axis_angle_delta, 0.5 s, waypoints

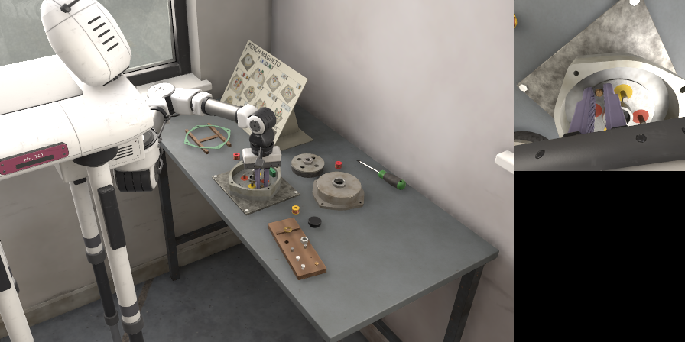R 619 -24 40, 0 0 -100, -92 39 0, 13. Base. Camera -118 -1211 1065, 42 70 -57, 85 -52 0

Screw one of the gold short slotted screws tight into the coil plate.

position: 0.0 0.0 0.1; rotation: 0.00 0.00 1.00 63.7
